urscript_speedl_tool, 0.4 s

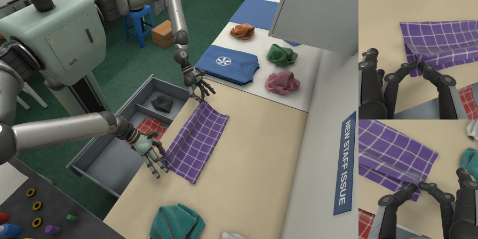R -99 744 348, 68 70 -22, -5 -26 -96, 0, tips 0 -9 144, 23 78 145, 0 7 145, -23 86 142. L 78 743 667, 40 70 -60, -72 -16 -67, 0, tips 0 8 146, 23 -81 144, 0 -7 148, -23 -78 145. Base. Camera 1592, -4 81 59, 100 4 0

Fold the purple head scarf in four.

speedl(in_tool([0.040, 0.023, -0.001, 0.00, 0.00, 0.00]), a=5) # right
rq_move(255) # right
set_thumb([0.000, 0.000, 0.000]) # right
set_index([0.000, 0.000, 0.000]) # right
set_middle([0.000, 0.000, 0.000]) # right
set_ring([0.000, 0.000, 0.000]) # right
speedl(in_tool([0.046, -0.004, 0.002, 0.00, 0.00, 0.00]), a=5) # left
rq_move(255) # left
set_thumb([0.000, 0.000, 0.000]) # left
set_index([0.000, 0.000, 0.000]) # left
set_middle([0.000, 0.000, 0.000]) # left
set_ring([0.000, 0.000, 0.000]) # left
set_base([0.000, 0.000, 0.000])
